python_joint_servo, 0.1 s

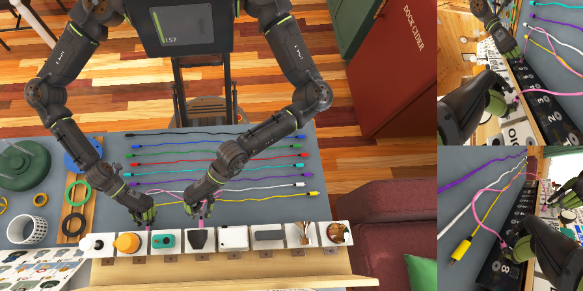R joints 52 47 -75 84 90 -20 -89, 594 -185 59, 73 -1 -69, 0 100 -1, 12, tips 15 27 124, 15 66 125, 6 43 74, -10 40 66, -22 39 59. L joints 61 28 -71 92 50 -41 -40, 594 9 163, 70 1 -71, 0 100 1, 12, tips 15 -28 124, 16 -66 125, 6 -44 74, -10 -40 66, -21 -39 59. Torso joints 454. Base. Camera 706 96 988, -37 -2 -93, 5 100 -4
right.servo_j([0.912, 0.824, -1.312, 1.460, 1.568, -0.342, -1.549])
right.gripper.move(0.012)
right.move_thumb(0.015, 0.027, 0.124)
right.move_index(0.015, 0.066, 0.125)
right.move_middle(0.006, 0.043, 0.074)
right.move_ring(-0.010, 0.040, 0.066)
right.move_little(-0.022, 0.039, 0.059)
left.servo_j([1.071, 0.494, -1.245, 1.610, 0.867, -0.720, -0.704])
left.gripper.move(0.012)
left.move_thumb(0.015, -0.028, 0.124)
left.move_index(0.016, -0.066, 0.125)
left.move_middle(0.006, -0.044, 0.074)
left.move_ring(-0.010, -0.040, 0.066)
left.move_little(-0.021, -0.039, 0.059)
torso.move(0.454)
base.move(0.000, 0.000, 0.000)

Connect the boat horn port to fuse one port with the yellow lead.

right.servo_j([0.920, 0.923, -1.324, 1.660, 1.183, -0.346, -1.094])
right.gripper.move(0.013)
right.move_middle(0.006, 0.044, 0.074)
right.move_little(-0.021, 0.039, 0.059)
left.servo_j([1.031, 0.525, -1.208, 1.762, 0.708, -0.830, -0.529])
left.move_index(0.015, -0.066, 0.125)
left.move_middle(0.006, -0.044, 0.073)
